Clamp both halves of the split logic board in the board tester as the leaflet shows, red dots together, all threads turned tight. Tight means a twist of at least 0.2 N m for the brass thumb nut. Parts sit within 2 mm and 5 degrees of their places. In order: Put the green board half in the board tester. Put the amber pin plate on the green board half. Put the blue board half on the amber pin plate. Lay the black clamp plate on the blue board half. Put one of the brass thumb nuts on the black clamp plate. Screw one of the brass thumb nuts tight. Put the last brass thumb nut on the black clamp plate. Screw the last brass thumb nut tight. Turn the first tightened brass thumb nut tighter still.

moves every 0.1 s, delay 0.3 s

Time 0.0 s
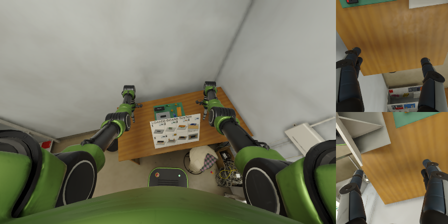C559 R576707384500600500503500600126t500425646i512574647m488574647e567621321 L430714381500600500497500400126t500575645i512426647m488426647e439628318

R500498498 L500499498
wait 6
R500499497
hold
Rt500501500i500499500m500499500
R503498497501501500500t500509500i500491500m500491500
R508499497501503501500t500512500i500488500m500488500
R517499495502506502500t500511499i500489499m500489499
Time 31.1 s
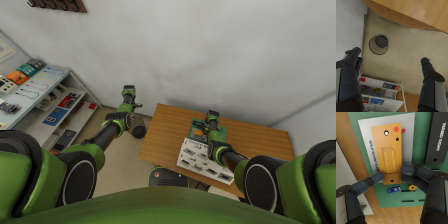C559 R579742345499600499534501594033t500475628i512525631m488525631e567647286 L430714382500600500497500400126t500575645i512426647m488426647e439628318

R500507499
R500507499
R500506499
R500504499
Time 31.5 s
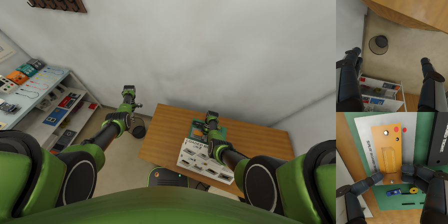C559 R579745345499600499534501594033t500475628i512525631m488525631e567646288 L430714382500600500497500400126t500575645i512426647m488426647e439628318

hold
Rt500507497i500494498m500494498
Rt500502499i500498499m500498499
Rt500499500i500501500m500501500
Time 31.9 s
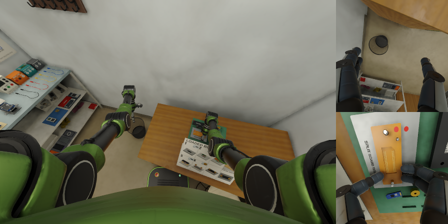C559 R580747345499600500534501594033t500475628i512525631m488525631e568645290 L430714382500600500497500400126t500575645i512426647m488426647e439628318

Rt500498500i500502500m500502500
Rt500496500i500504500m500504500
Ri500504500m500504500
Rt500497500
Rt500498501
hold
Rt500499501
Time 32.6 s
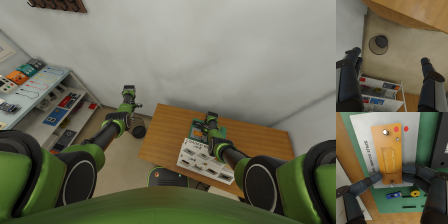C559 R579747345499600500534501594040t500472628i512529631m488529631e568645290 L430714382500600500497500400126t500575645i512426647m488426647e439628318

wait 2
R500497499 L500496498
R500490499e501489504 L500489498e500489503
R500481499e501480503 L500480498e500479503
R500472499e501473503 L500472499e500471503
R500469498e500472501 L500469498e500470503
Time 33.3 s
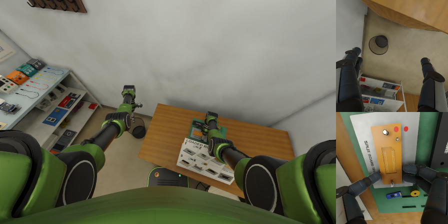C559 R579747344499600499534501594043t500470629i512529631m488529631e568645290 L430713381500600500497500400126t500575645i512426647m488426647e439628318

R499470498e500472502 L500470498e500470503
R499477499e501471507 L500476498e500470505
R500486499e502480508 Le499478505
hold
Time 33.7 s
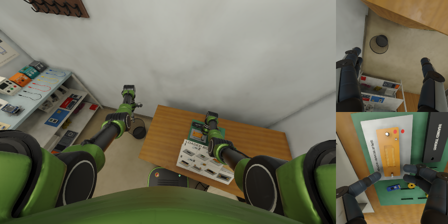C559 R580746345499600500534501594043t500470629i512529631m488529631e567646289 L430713382500600500497500400126t500575645i512426647m488426647e439628318

R500498499
hold
hold
hold
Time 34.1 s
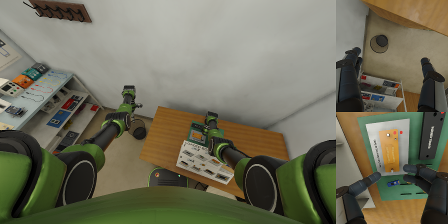C559 R580747345499600499534501594043t500470629i512529631m488529631e568645290 L430714382500600500497500400126t500575645i512426647m488426647e439628318

R503499497500493500500t500504500i500496500m500496500
R507500496500485500500t500505500i500490500m500490500
R513501494500472500500t500505500i500495500m500495500
R517502492500460500500t500505500i500495500m500495500
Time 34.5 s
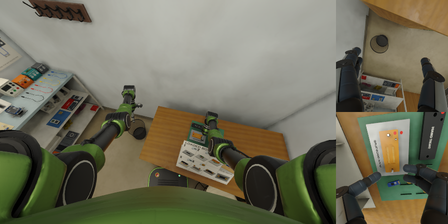C559 R580747344499600499533501595041t500471629i512529631m488529631e568645290 L430714382500600500497500400126t500575645i512426647m488426647e439628318

R521503490500450500500t500505500i500496500m500496500
R524503488500445500500t500501500i500499500m500499500
R525503488501443499500t500504498i500496499m500496499
R526503487501442499500t500501500i500499500m500499500
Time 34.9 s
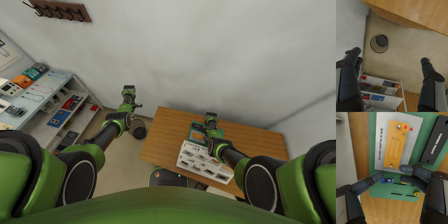C559 R585748342499600499492501600027t500477629i512521631m488521631e567646289 L430714381500600500497500400126t500575645i512426647m488426647e439628318

R525503487501442499500t500504499i500497499m500497499
R525504488501442499500t500499501i500500501m500500501
R524505488501444499500t500500501
R523506490501449499500
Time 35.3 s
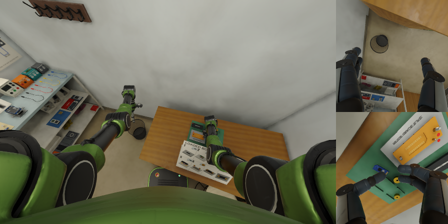C559 R594749339499600500431499572022t500480629i512519630m488519630e564650278 L430714382500600500497500400126t500575645i512426647m488426647e439628318

R517509492501462499500
R511513495501476499500
R505511497501488499500
hold
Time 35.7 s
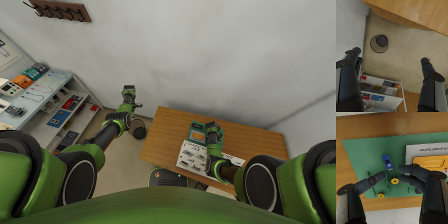C559 R601751335499600499402499520023t500480630i512519631m488519631e562653267 L430714382500600500497500400126t500575645i512426647m488426647e439628319

hold
hold
hold
hold
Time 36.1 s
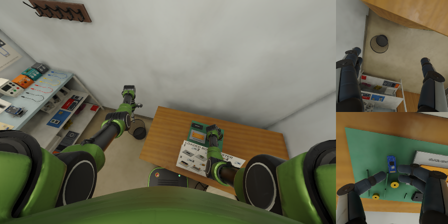C559 R603754335500600499400500509023t500480630i512519631m488519631e562654266 L430714382500600500497500400126t500575645i512426647m488426647e439628318

hold
R500506500
R500512500
R500519500501500500500
R499521500
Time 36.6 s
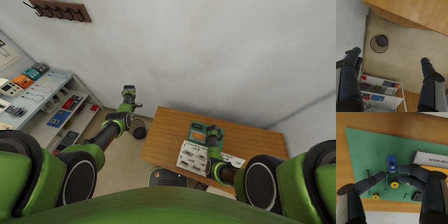C559 R603754335500600500400500509023t500480630i512519631m488519631e563654266 L430714382500600500497500400126t500575645i512426647m488426647e439628319

R499519499
R499515499
R500511499
R500509499
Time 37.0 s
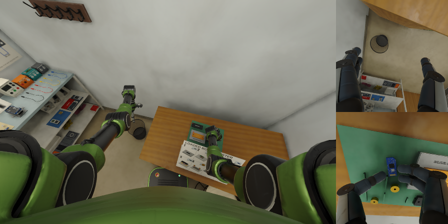C559 R602761335500600500400500509023t500480630i512519631m488519631e564652272 L430714382500600500497500400126t500575645i512426647m488426647e439628318

hold
hold
R500500499m500501500
Rt500504500i500495500m500496500
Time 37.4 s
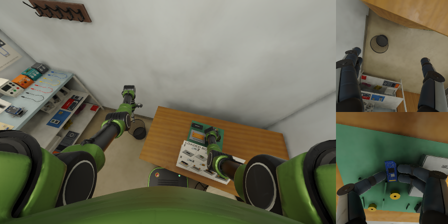C559 R602765335500600500400500509022t500480630i512519631m488519631e565651275 L430714382500600500497500400126t500575645i512426647m488426647e439628318

Rt500505500m500495500
Rt500505500i500494499m500495500
Rt500505500i500494499m500495500
Rt500500499i500499499m500499499
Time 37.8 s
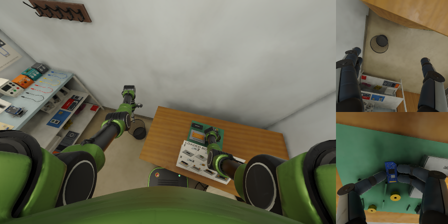C559 R603766335500600500400500509017t500482629i512516631m488516631e566651276 L430714382500600500497500400126t500575645i512426647m488426647e439628319

Rt500502498i500498498m500498498
Rt500504498i500497498m500497498
Rt500504498i500496498
Rm500496498
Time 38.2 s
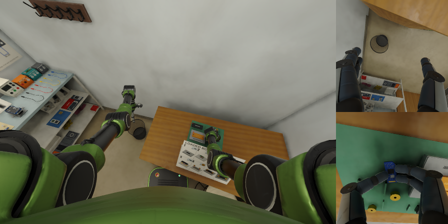C559 R602765335500600500400500509013t500484629i512514631m488514631e566651276 L430714382500600500497500400126t500575645i512426647m488426647e439628319

Rt500504498
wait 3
R500499499
hold
R500498499
hold
R500497499
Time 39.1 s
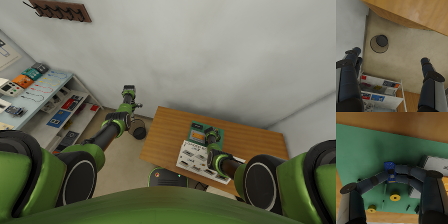C559 R602765335500600500400500509013t500485628i512514631m488514631e566651275 L430714382500600500497500400126t500575645i512426647m488426647e439628318

R500491499
R500483499
R500475499
R500471499
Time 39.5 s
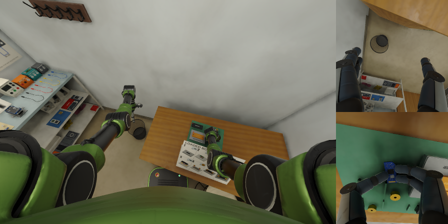C559 R602765335500600500400500509012t500485629i512514631m488514631e565651274 L430714382500600500497500400126t500575645i512426647m488426647e439628318

R498468499500503501500
R495468500500507501500
R489473504500520500500
R482481507500532500500
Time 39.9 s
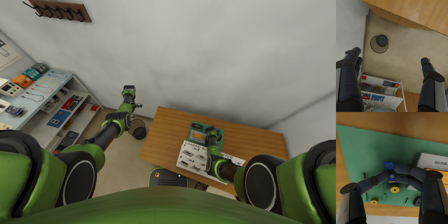C559 R602757335500600500400500509012t500485629i512514631m488514630e563654266 L430714382500600500497500400126t500575645i512426647m488426647e439628318

R475489511500546500500
R470495512499554500500
R468497513499558500500
R467497513499560501500
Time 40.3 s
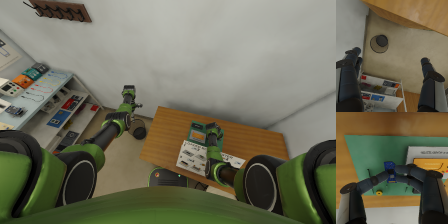C559 R598748337500600501406500534012t500485629i512514631m488514630e562653269 L430714382500600500497500400126t500575645i512426647m488426647e439628319

R467497512499560501500
R467497511499560501500
R468497511499558501500
R470498510499554501500
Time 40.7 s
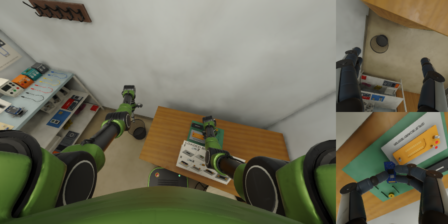C559 R587748341501600501448499586012t500485629i512514630m488514630e564649282 L430714382500600500497500400126t500575645i512426647m488426647e439628318

R476498508499544501500
R483498505499532501500
R491498503499518501500
R496499500500508501500
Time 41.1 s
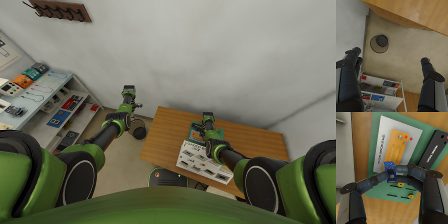C559 R577747345501600500512500599012t500485629i512514630m488514630e565645290 L430714382500600500497500400126t500575645i512426647m488426647e439628318

hold
hold
hold
R500500499
